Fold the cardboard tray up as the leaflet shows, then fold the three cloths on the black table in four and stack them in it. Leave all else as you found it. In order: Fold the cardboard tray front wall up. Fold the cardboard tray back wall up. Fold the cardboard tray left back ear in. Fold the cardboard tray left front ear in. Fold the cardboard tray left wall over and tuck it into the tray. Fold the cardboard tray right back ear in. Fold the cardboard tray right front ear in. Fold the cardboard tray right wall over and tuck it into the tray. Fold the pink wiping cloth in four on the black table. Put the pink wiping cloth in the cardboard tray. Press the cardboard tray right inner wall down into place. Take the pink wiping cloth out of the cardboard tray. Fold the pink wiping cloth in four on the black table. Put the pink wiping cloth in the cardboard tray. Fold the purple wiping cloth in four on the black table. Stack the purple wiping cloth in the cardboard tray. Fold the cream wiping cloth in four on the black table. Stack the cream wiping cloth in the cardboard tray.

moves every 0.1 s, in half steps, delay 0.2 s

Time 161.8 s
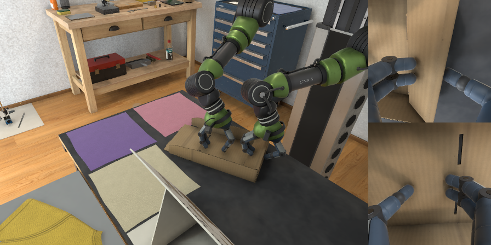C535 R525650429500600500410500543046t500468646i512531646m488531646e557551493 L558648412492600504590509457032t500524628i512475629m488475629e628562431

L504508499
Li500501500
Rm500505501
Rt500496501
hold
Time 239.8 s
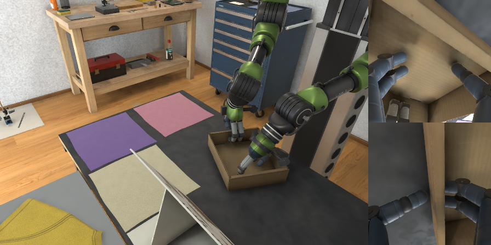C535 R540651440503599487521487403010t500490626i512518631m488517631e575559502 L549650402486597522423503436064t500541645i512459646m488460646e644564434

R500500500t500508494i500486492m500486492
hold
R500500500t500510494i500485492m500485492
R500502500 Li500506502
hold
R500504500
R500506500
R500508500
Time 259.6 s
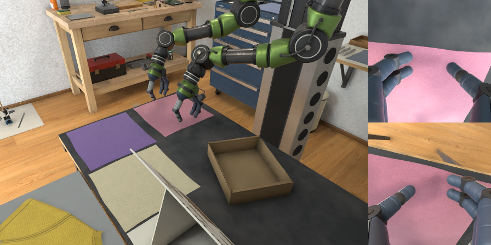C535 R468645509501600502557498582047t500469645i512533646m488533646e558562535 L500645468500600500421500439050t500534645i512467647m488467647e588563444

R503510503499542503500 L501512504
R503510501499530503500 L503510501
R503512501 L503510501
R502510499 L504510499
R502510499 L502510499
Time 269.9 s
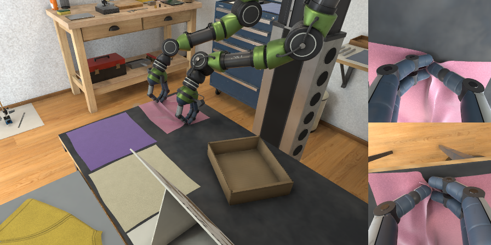C535 R468651510500600500579500561000t500493642i512507644m488507644e560562536 L500651469500600500421500439000t500505642i512496644m488495644e585562446

R504468501 L504468499
R504464499 L504466499
R501460497 L503462497
R499458498 L501460497
R499456498 L501456496
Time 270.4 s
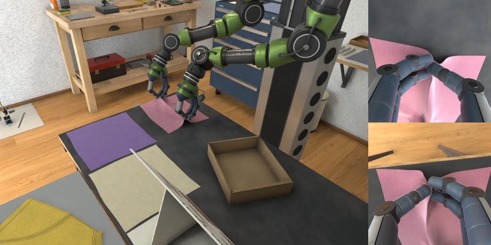C535 R468645510500600500579500561000t500494642i512507644m488507644e562562537 L500645469500600500421500439000t500505642i512496644m488495644e588562445

R501454497502500499500 L501454496
R501452496 L502452495
R501452496 L502454495
R501454496 L502454495
R501456496 L502456493
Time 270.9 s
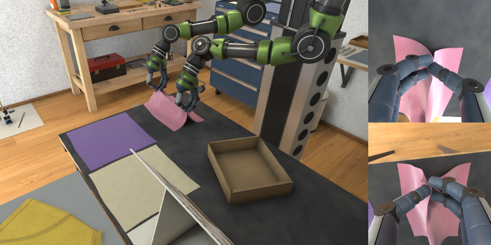C535 R468636509500600500579499561000t500494642i512507644m488507644e564561537 L499636468500600500421500439000t500505642i512496644m488495644e590563443

R501460496 L502458493
R500462494 L501462491
R500464487 L500466487
R500466481 L501468480
R499468473 L500468470
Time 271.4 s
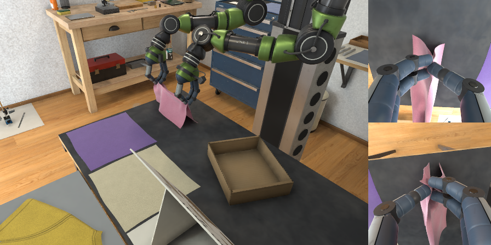C535 R468627508501600500579499561000t500494642i512507644m488507644e565561538 L499627467500600500421500439000t500505642i512496644m488495644e592563442

R498468465 L500468464
R498470458 L499470456
R500474451 L500474451
R499480449 L500480447
R499486449 L500486447
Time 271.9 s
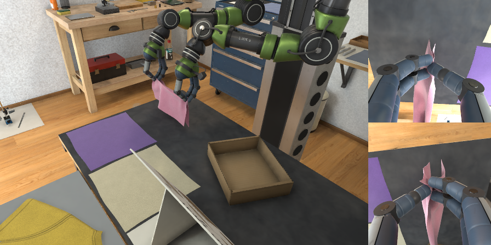C535 R467620501500600501579499561000t500494642i512507644m488507644e563561539 L499620460500600500421500439000t500505642i512496644m488495644e594563441

R499492449 L501492449
R502496451 L502496451
R501498449 L503498450
R500498451 L502500446
R500500460 L501500444
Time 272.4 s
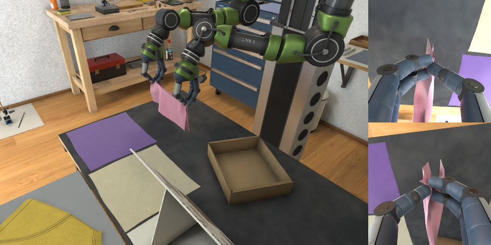C535 R467618490501600501579499561000t500494642i512507644m488507644e558562540 L498618448500600500421500439000t500505642i512496644m488495644e596563440

R499500475 L502500446
L504500463
L505500479
Li500517491
Lm500518491
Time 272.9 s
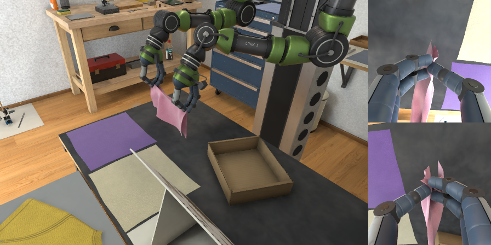C535 R467618483501600500579499561000t500494642i512507644m488507644e554563539 L498618439500600501420500439000t500505642i512496644m488494644e598563439

hold
R498502507501500502500
hold
hold
hold
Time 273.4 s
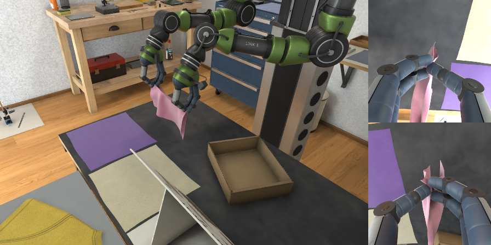C535 R467618483501600500579500561000t500494642i512507644m488507644e554563539 L498618438500600500420500439000t500504641i512496644m488494644e598563439

hold
hold
hold
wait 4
R494504502501490502500 L504506499
R490510497501482502500 L501510502499498498500
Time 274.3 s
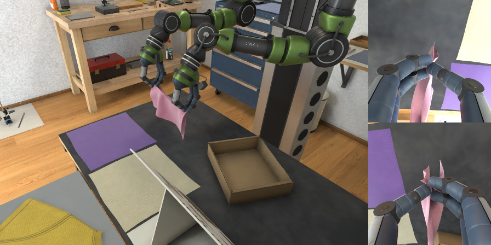C535 R467618482501600500579500561000t500494642i512507644m488507644e554563539 L498618438500600500420500439000t500504641i512496644m488494644e598563439

R488514496501476502500 L498516505
R490516497501476502500 L498518505
R496518499 L502520506497500499500
R501520502499490503500 L506520504
R506522504t500522487 L508522506496500501500
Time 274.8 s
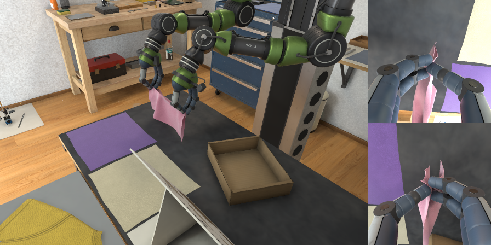C535 R465620481500600500570500571000t500494642i512507644m488507644e552563538 L497621439500600500421500439000t500504641i512496644m488494644e596563439

R509524507497498503500 L511522507
R512526511497500503500 L513524508498500505500
R513528512496500506500 L516526509498500505500
R515528514496500506500 L519528512496500506500
R519530517494500506500 L520528514496500506500
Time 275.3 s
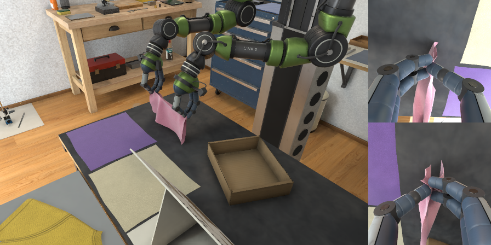C535 R466625482498600498568503573000t500494642i512507644m488507644e554563539 L498625440499600498421498439000t500504641i512496644m488494644e597563439

R521530518494500506500 L522530515494500506500
R524530519494500506500 L525530517494500506500
R524530519496500506500 L525530517496500508500
R524530519496502506500 L525530517496500508500
R522530520496502506500 L525530517496500506500
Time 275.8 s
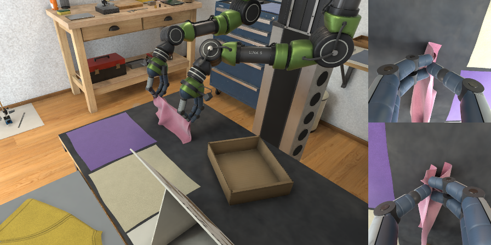C535 R470631485494600494568509573000t500494642i512507644m488507644e559562541 L502632443495600494421492439000t500504641i512496644m488494644e602564438

R524530521494500506500 L528530518496500506500
R524530521 L528528520496500506500
R525530523494500506500 L528528520496500506500
R525528523 L528528520496500506500
R527528522494500506500 L528528520496500506500
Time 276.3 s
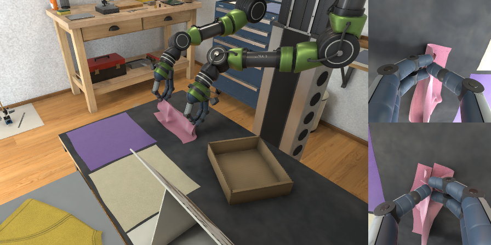C535 R475638489490599490568514572000t500494642i512507644m488507644e565560544 L507638447490599491422487439000t500504641i512496644m488494644e605563437

R527526522 L530526519496500506500
R527526522496500506500 L530526519496500506500
R528524524495500504500 L531524521
R528524524495502504500 L531524521497500503500
R527522522495502504500 L530522519497500503500
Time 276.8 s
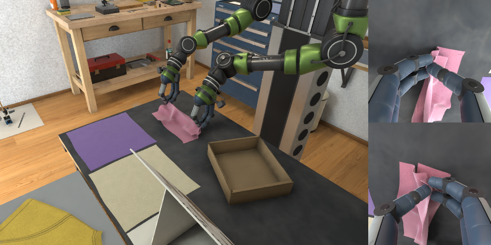C535 R480644493487598487567519572000t500494642i512507644m488507644e571559545 L512643451486598488422481440000t500504641i512496644m488494644e608563435

R524520521498502505500 L528518518496500506500
R522516520498500505500 L525516517
R521514518 L522514515
R519512517 L521512512
R516510515498500501500 L519510510498500501500
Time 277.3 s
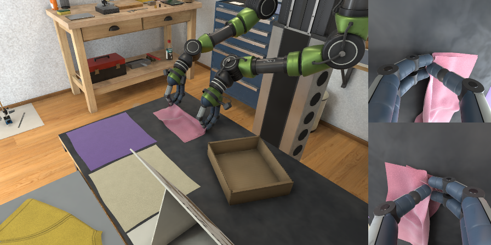C535 R485648497484597484567523571000t500494642i512507644m488507644e576557546 L517648455483597486423477441000t500504641i512496644m488494644e609563434

R513506512i500483491 L519508510
R512506511499500503500 L516506509
R509504507
hold
R501500504
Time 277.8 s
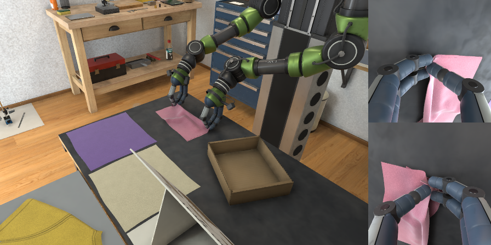C535 R488649499483597483566524571000t500494642i512507644m488507644e579556545 L521649458482597485423476441000t500504641i512496644m488494644e609563433

hold
L502500499501500502500
hold
hold
hold
R491488499 L494488496
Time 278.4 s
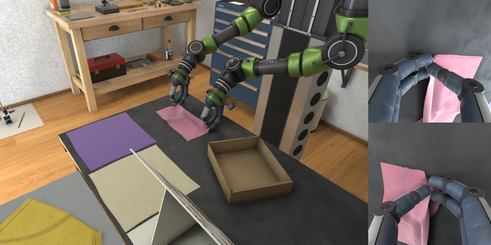C535 R488649499483597483566524571000t500494642i512507644m488507644e580556545 L521649458482597485423476441000t500504641i512496644m488494644e609563433

R483478495 L485478493
R475468490 L477468489
R473464489 L474466488
R472464487500502500500 L472464487
R472462487 L471462485
